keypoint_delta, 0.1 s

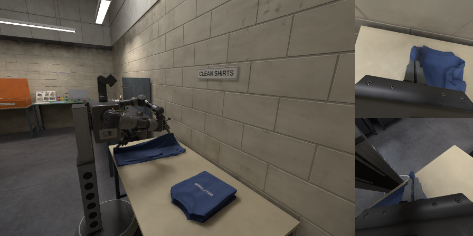R -562 646 1416, -70 72 3, -4 -8 100, 4. L -77 576 1650, 41 85 32, 49 9 -87, 3. Base. Camera 722, 0 24 97, 100 -2 0

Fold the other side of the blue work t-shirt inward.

R501501499499499497499498506 L501498498498500504502500496
